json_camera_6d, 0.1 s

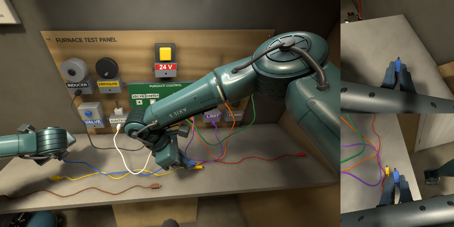R 50 155 437, 61 63 48, 5 58 -81, 12. L -429 140 517, -58 32 75, 53 -54 65, 12. Base. Head 0 35. Camera 479, 0 -81 -58
{"right": {"position": [0.050, 0.155, 0.437], "rotation": [0.787, -0.523, -0.327, 0.046, 0.579, -0.814], "gripper": 0.012}, "left": {"position": [-0.429, 0.140, 0.517], "rotation": [-0.616, -0.775, -0.140, 0.534, -0.542, 0.649], "gripper": 0.012}, "base": [0.000, 0.000, 0.000], "head": [0.000, 0.618]}

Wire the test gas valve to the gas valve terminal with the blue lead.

{"right": {"position": [0.042, 0.108, 0.419], "rotation": [0.786, -0.538, -0.305, 0.081, 0.578, -0.812], "gripper": 0.000}, "left": {"position": [-0.423, 0.115, 0.496], "rotation": [-0.553, -0.831, -0.065, 0.653, -0.481, 0.585], "gripper": 0.000}, "base": [0.000, 0.000, 0.000], "head": [0.000, 0.619]}
